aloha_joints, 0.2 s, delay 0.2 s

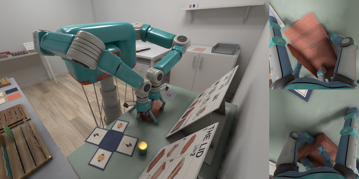R joints 97 11 -117 86 99 -46 -15, 380 -2 5, -1 -1 -100, -25 97 0, 5, tips 0 -9 111, 90 0 114, 0 9 110, -91 0 113. L joints 72 35 -91 105 71 -72 -63, 369 104 19, 0 1 -100, 88 47 1, 90, tips 0 51 123, 94 0 111, 0 -52 123, -100 0 105. Torso joints 460. Base. Camera 760 -350 508, -67 53 -52, 65 76 -5
[1.258, 0.609, -1.586, 1.839, 1.242, -1.253, -1.106, 0.71, 0.000, 0.051, 0.123, 0.094, 0.000, 0.111, 0.000, -0.052, 0.123, -0.100, 0.000, 0.105, 1.692, 0.185, -2.046, 1.506, 1.731, -0.800, -0.265, 0.04, 0.000, -0.009, 0.111, 0.090, 0.000, 0.114, 0.000, 0.009, 0.110, -0.091, 0.000, 0.113, 0.460, 0.000, 0.000, 0.000]

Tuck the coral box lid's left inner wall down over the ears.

[1.264, 0.593, -1.590, 1.818, 1.263, -1.275, -1.112, 0.70, 0.000, 0.051, 0.123, 0.095, 0.000, 0.110, 0.000, -0.050, 0.123, -0.098, 0.000, 0.106, 1.693, 0.187, -2.044, 1.506, 1.732, -0.802, -0.268, 0.02, 0.000, -0.008, 0.110, 0.090, 0.000, 0.114, 0.000, 0.008, 0.109, -0.093, 0.000, 0.113, 0.460, 0.000, 0.000, 0.000]
